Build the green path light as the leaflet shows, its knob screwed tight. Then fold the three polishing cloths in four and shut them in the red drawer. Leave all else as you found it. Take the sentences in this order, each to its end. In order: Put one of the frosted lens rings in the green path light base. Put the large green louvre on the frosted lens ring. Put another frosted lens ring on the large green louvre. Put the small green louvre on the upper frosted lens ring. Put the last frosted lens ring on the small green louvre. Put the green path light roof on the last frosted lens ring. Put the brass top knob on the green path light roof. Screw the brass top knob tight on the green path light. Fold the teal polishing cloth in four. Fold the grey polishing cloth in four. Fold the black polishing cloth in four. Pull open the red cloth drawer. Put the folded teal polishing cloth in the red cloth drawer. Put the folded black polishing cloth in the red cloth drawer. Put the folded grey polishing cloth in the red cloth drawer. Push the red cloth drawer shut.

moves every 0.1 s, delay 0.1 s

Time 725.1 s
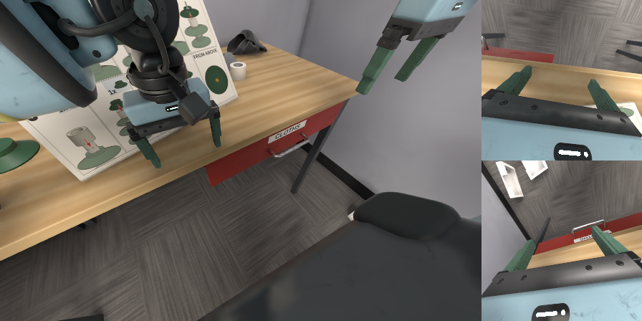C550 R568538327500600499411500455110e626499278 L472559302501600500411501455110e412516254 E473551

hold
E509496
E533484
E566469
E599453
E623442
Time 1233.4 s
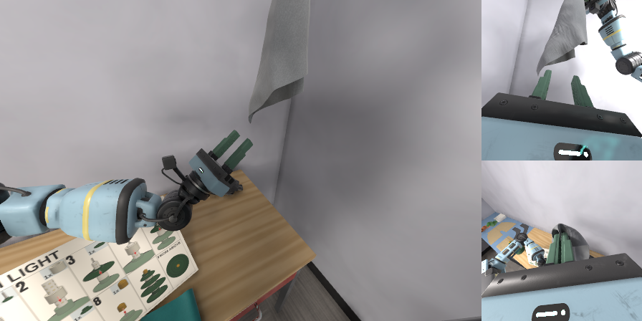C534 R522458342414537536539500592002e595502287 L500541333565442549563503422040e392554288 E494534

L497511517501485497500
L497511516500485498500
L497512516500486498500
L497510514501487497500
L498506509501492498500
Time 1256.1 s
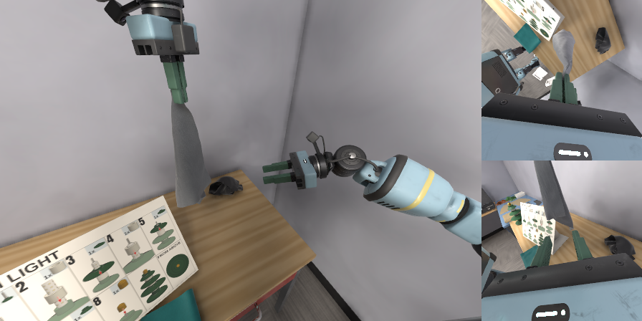C534 R514574337404527508509501600040e622570280 L467522336500600500539500592002e428488272 E494534

hold
hold
hold
hold
hold
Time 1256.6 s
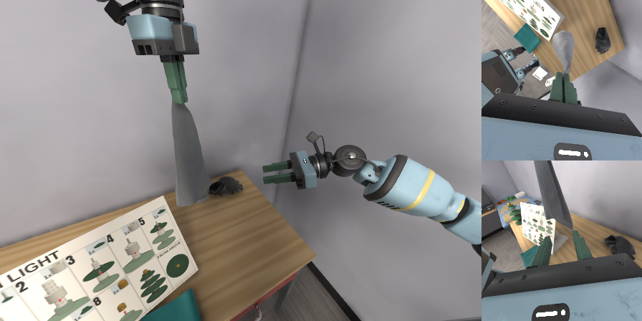C534 R514574337404527508509501600040e622570280 L467522336500600500539500592002e428488272 E494534

hold
hold
hold
hold
hold
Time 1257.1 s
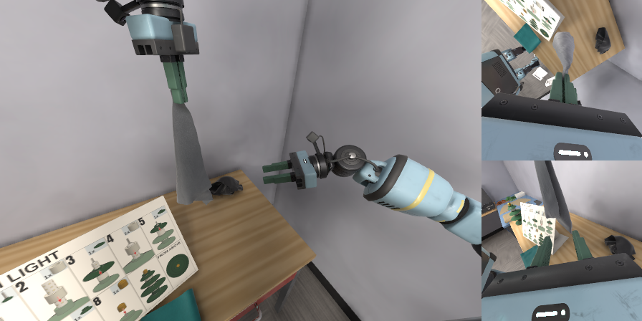C534 R514574337404527508509501600040e622570280 L467522336500600500539500592002e428488272 E494534

hold
hold
hold
hold
hold
hold
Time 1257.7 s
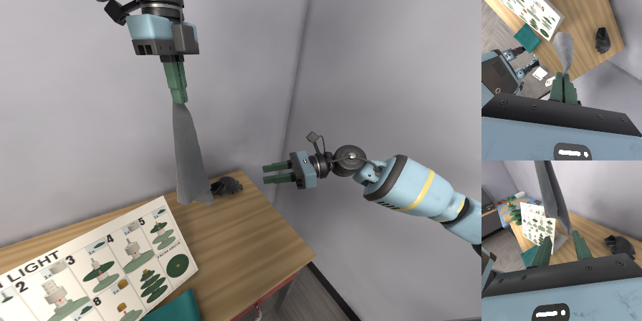C534 R514574337404527508509501600040e622570280 L467522336500600500539500592002e428488272 E494534

hold
hold
hold
hold
hold
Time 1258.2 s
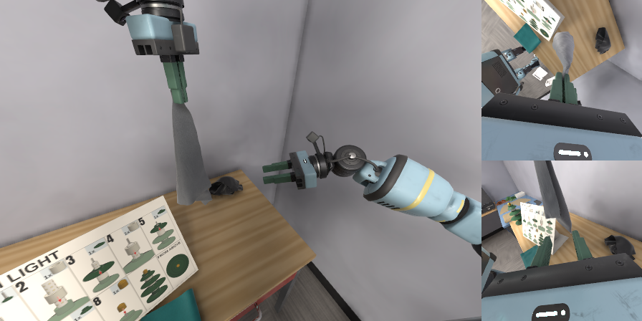C534 R514574337404527508509501600040e622570280 L467522336500600500539500592002e428488272 E494534

hold
hold
hold
hold
hold
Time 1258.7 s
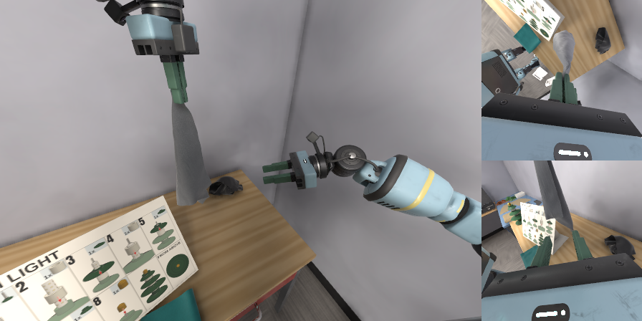C534 R514574337404527508509501600040e622570280 L467522336500600500539500592002e428488272 E494534

hold
R496501499500500501500 L500500500500504500500
R493502499 L500499501500509500500
R492502499501500501500 L500499502500512500500
R492502499501501502497 L500499502500512500500e504500502
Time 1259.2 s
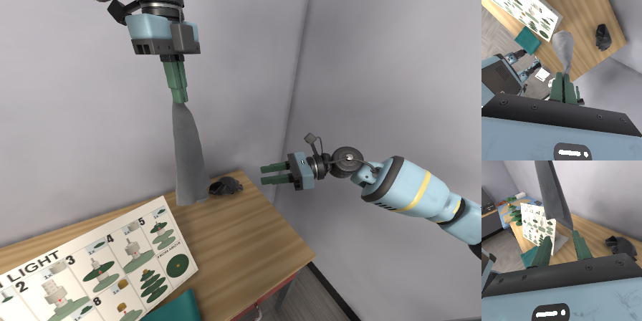C534 R512575337404526508509500600040e621571280 L467522336500600500550500587002e428489273 E494534

R492503499 L500499502500511500500
R493502499500500501500 L500499501500511500500
R492502499500500501500 L500500502500512500500
R492503499500500502500 L500499502500512500500
R492502499 L500499502500512500500
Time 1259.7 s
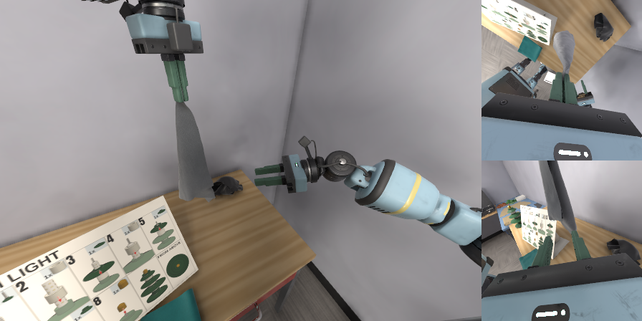C534 R507576336403523509509500600037e619573282 L467522337500600500567500574002e429489274 E494534

R493502499500500501500 L500499502500512500500
R493502499500500501500 L500499502500512500500
R492502499500500501497 L500499501500512500500
R492502499500500502500 L500499501500512500500
R493502499 L500499502501512500500
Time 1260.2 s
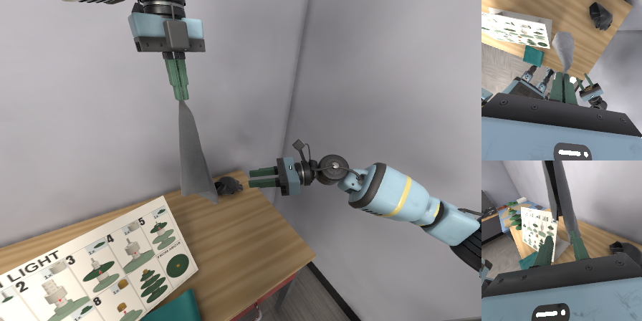C534 R503577336402520509509500600034e617575283 L467521338500600500582500557002e429491275 E494534

R493502499501500501500 L500500502501512500500
R492501499501500501500 L500499501500512500500
R492502499500500501500 L500499502500511500500
R493502499500500502500 L501499502500511500500
R493503499 L500499502500512500500
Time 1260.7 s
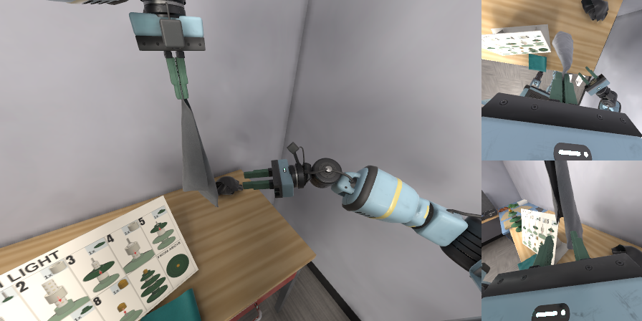C534 R499578335402518509509500600034e615577284 L467521339500600500593500538002e429492276 E494534

R492502499500500501500 L500499502500512500500
R492501500500500501500 L500499501500512500500
R492502499500500501497 L500499501500512500500
R493503499500500501500 L500499502500512500500
R493502499500500502500 L500500502500512500500
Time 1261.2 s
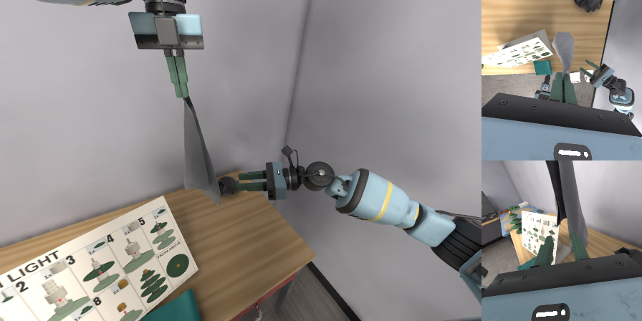C534 R495580335402516509509500600031e612579286 L467520340500600500599500515002e430493278 E494534

R493502499 L500500502500511500500
R492502499501500501500 L500499502500511500500
R492502499501500501500 L501499502500512500500
R492503499500500501500 L501499501500512500500
R493502499500500502500 L500499502500512500500
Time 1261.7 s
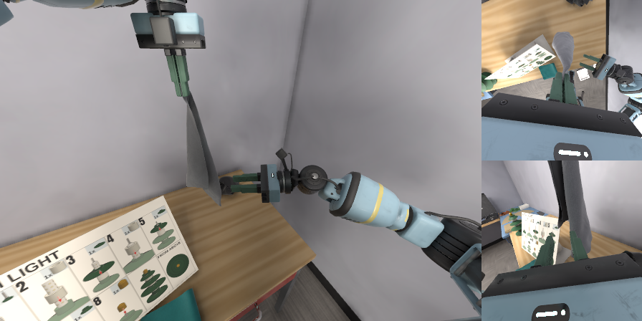C534 R490581334401513509509500600031e609581287 L467520341500600500600500493002e431495279 E494534

R493501499 L500499502500511500500
R495501499 L500500501500507500500
hold
hold
hold
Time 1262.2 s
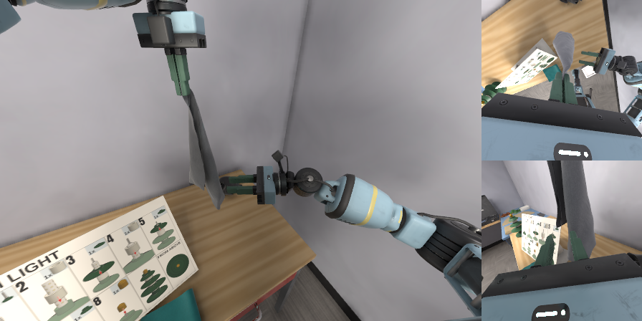C534 R488581334401512509509500600031e608583288 L467520341500600500599500483002e432495279 E494534

hold
hold
hold
hold
hold
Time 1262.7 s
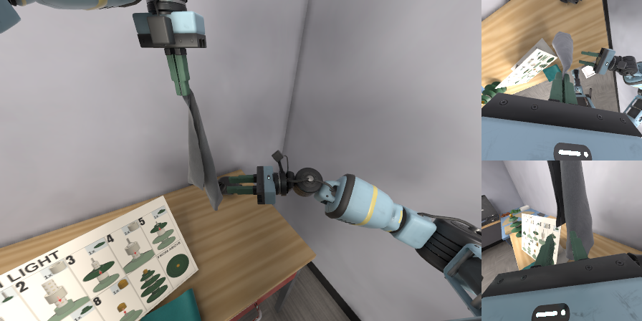C534 R488581334401512509509500600031e608583288 L467520341500600500599500483002e432495279 E494534

hold
hold
hold
hold
hold
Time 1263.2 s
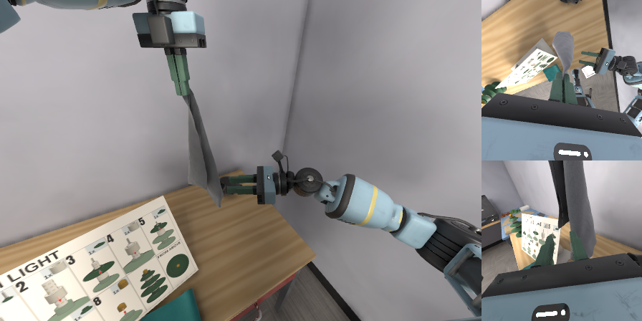C534 R488581334401512509509500600031e608583288 L467520341500600500599500483002e432495279 E494534

hold
hold
hold
hold
hold
